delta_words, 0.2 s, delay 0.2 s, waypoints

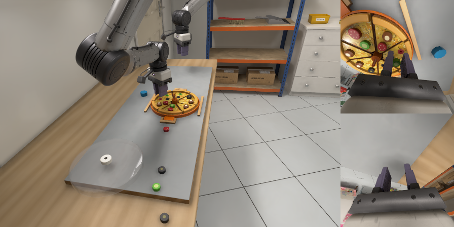R 45 368 1174, 0 100 0, -41 0 91, 35. L -66 422 826, 0 100 0, -65 0 76, 21. Base. Camera 495, -3 54 84, 100 6 0

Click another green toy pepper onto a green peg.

R right 0 L right 70 down 5 away 30 ccw 22 close 9 B500500500
